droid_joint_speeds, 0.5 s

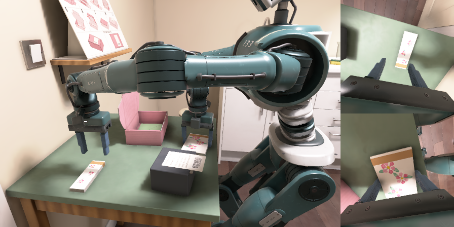R joints 80 7 -104 115 74 -81 25, 271 34 794, 0 0 -100, -100 9 0, 89. L joints 98 42 -110 75 101 -77 -54, 554 281 871, 0 -2 -100, 100 9 0, 61. Torso joints 339. Base. Camera 186 785 1217, 23 -90 -37, -97 -24 -2

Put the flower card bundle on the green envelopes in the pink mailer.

[0.00, 0.00, 0.00, 0.00, 0.00, 0.00, 0.00, 0.24, -0.05, -0.11, 0.02, -0.30, 0.02, -0.07, -0.19, 0.47, 0.000, 0.000, 0.000, 0.000]
